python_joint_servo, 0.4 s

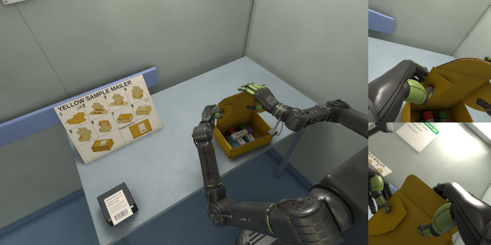R joints 61 25 -70 124 -19 -78 64, 527 2 1028, 83 12 -55, 52 20 83, 79, tips 15 4 124, 21 101 123, 4 93 125, -12 91 121, -28 92 108. L joints 36 21 -13 98 63 -65 46, 572 85 952, 1 -89 -46, -100 -1 -1, 0, tips 17 -45 120, 24 -59 124, 4 -61 123, -13 -62 122, -28 -62 109. Torso joints 339. Base. Camera 38 557 1687, 59 -30 -75, -50 -86 -5
right.servo_j([1.058, 0.436, -1.220, 2.172, -0.328, -1.364, 1.125])
right.gripper.move(0.079)
right.move_thumb(0.015, 0.004, 0.124)
right.move_index(0.021, 0.101, 0.123)
right.move_middle(0.004, 0.093, 0.125)
right.move_ring(-0.012, 0.091, 0.121)
right.move_little(-0.028, 0.092, 0.108)
left.servo_j([0.621, 0.375, -0.223, 1.710, 1.099, -1.133, 0.797])
left.gripper.move(0.000)
left.move_thumb(0.017, -0.045, 0.120)
left.move_index(0.024, -0.059, 0.124)
left.move_middle(0.004, -0.061, 0.123)
left.move_ring(-0.013, -0.062, 0.122)
left.move_little(-0.028, -0.062, 0.109)
torso.move(0.339)
base.move(0.000, 0.000, 0.000)

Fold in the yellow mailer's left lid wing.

right.servo_j([1.060, 0.431, -1.211, 2.200, -0.307, -1.397, 1.111])
right.gripper.move(0.072)
right.move_thumb(0.015, 0.004, 0.125)
right.move_index(0.021, 0.090, 0.126)
right.move_middle(0.004, 0.091, 0.125)
right.move_little(-0.027, 0.094, 0.108)
left.servo_j([0.622, 0.374, -0.225, 1.710, 1.096, -1.135, 0.801])
left.move_thumb(0.020, -0.070, 0.106)
left.move_index(0.020, -0.040, 0.115)
left.move_middle(0.004, -0.052, 0.119)
left.move_ring(-0.012, -0.056, 0.120)
left.move_little(-0.028, -0.063, 0.109)
